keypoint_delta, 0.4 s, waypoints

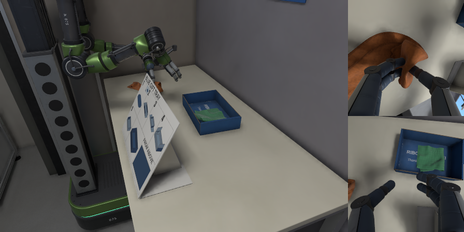R -12 423 1045, 47 87 15, 45 -9 -89, 42, tips 0 -30 145, 12 29 147, -12 29 146. L -150 567 1272, 15 89 -42, 30 -45 -84, 4, tips 0 11 144, 12 -10 146, -12 -11 146. Base. Camera 625, -2 53 85, 100 4 0

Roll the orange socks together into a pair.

R500500500498501504502500496t500500500i500500500m500501500 L480524538524470468526473455t500488495i500509496m500509496 B500500500
